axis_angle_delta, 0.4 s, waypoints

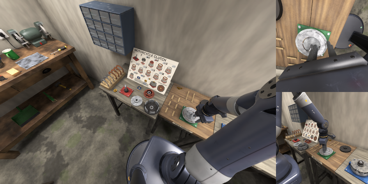R 414 -38 71, 0 0 -100, -86 -52 0, 33. Base. Camera 2 192 715, 49 31 -81, 53 -85 0

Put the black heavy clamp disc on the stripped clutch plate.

position: 7.1 -2.6 6.4; rotation: -0.04 -0.13 -0.99 1.4; gripper: 5.2
base: 0.0 0.0 0.0
